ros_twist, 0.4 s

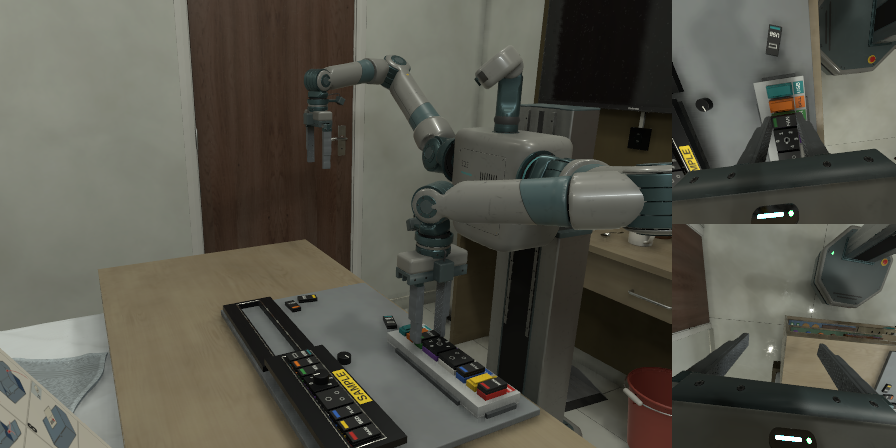R 383 -501 255, 0 0 -100, 0 100 0, 128. L 490 330 62, 0 0 -100, -100 -5 0, 44. Base. Camera 1018 1086 545, -39 -88 -28, -92 40 1

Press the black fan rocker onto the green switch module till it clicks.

right_twist: {linear: {x: -0.001, y: -0.001, z: 0.000}, angular: {x: 0.00, y: 0.00, z: 0.00}}
right_gripper: {position: 0.128}
left_twist: {linear: {x: -0.001, y: -0.002, z: -0.024}, angular: {x: 0.00, y: 0.00, z: 0.00}}
left_gripper: {position: 0.031}
cmd_vel: {linear: {x: 0.000, y: 0.000}, angular: {z: 0.000}}
